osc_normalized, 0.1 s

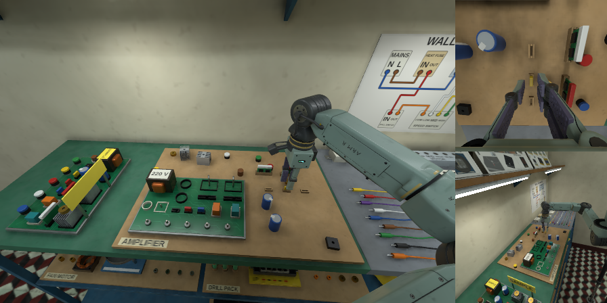R 668 -164 62, 0 1 -100, 100 0 0, 23. Base. Head 4 38. Camera 242 6 505, 79 5 -62, 7 -100 0

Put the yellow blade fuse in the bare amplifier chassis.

[0.000, 0.000, 0.000, 0.000, 0.000, 0.000, 0.61, 0.000, 0.000, 0.000, 0.000, 0.000]
